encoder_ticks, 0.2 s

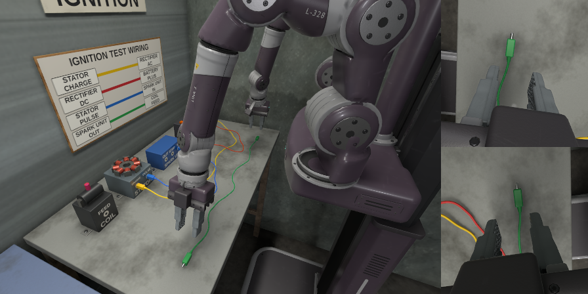R joints 9 0 65 102 -56 17 132, 316 -287 88, 2 -25 -97, -100 -5 -1, 36. L joints 16 2 63 100 -53 17 122, 322 319 89, 1 25 -97, 100 -5 0, 36. Torso joints 760. Base. Camera 118 619 535, 32 -79 -53, -92 -39 1
2154,2047,2785,3207,1409,2245,3553,36,2231,2072,2763,3183,1447,2243,3437,36,760,0,0,2048

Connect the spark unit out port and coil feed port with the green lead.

2148,2047,2769,3228,1408,2252,3591,36,2234,2050,2778,3182,1463,2258,3447,36,757,0,0,2048
